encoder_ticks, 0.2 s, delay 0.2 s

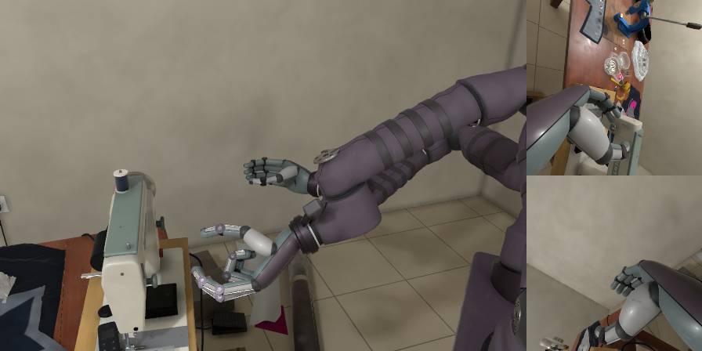R joints 55 69 56 118 163 64 -154, 713 -131 975, 80 60 0, 60 -80 -6, 70, tips 15 -1 140, 21 85 141, 4 84 141, -13 85 136, -27 88 121. L joints 97 -63 81 130 122 2 62, 571 294 1051, 97 25 6, 11 -62 78, 45, tips 15 -12 139, 24 -72 140, 6 -72 141, -9 -32 70, -22 -31 63. Torso joints 460. Camera 188 834 1512, 41 -80 -44, -89 -45 0
2669,2836,2682,3396,3904,2774,301,70,15,-1,140,21,85,141,4,84,141,-13,85,136,-27,88,121,3148,1330,2966,3522,3436,2076,2751,45,15,-12,139,24,-72,140,6,-72,141,-9,-32,70,-22,-31,63,460

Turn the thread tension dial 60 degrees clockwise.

2708,2783,2676,3406,3891,2735,348,71,15,-1,140,21,85,141,4,84,140,-12,85,136,-27,87,121,3253,1383,3141,3419,3571,1938,2868,45,15,-12,139,24,-72,141,6,-72,141,-9,-32,71,-23,-32,63,460
